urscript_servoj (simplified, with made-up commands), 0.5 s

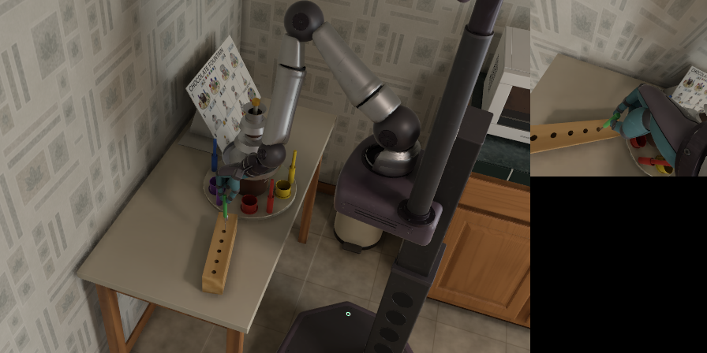R joints 6 57 29 124 34 -45 -19, 467 141 219, 4 17 -99, 98 -18 1, 2, tips 15 33 124, 17 55 126, 6 45 63, -10 42 56, -22 41 51. Torso joints 894. Base. Camera -116 1192 1398, 30 -68 -67, -89 -46 7
servoj([0.1047, 0.9905, 0.5010, 2.1605, 0.5962, -0.7792, -0.3324])
rq_move(251)
set_thumb([0.015, 0.033, 0.124])
set_index([0.017, 0.055, 0.126])
set_middle([0.006, 0.045, 0.063])
set_ring([-0.010, 0.042, 0.056])
set_little([-0.022, 0.041, 0.051])
set_torso([0.894])
set_base([0.000, 0.000, 0.0000])

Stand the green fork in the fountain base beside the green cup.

servoj([0.2700, 0.8217, 0.4406, 2.0346, 0.6142, -0.4327, -0.4940])
rq_move(255)
set_thumb([0.016, 0.043, 0.121])
set_index([0.018, 0.044, 0.122])
set_little([-0.021, 0.041, 0.051])
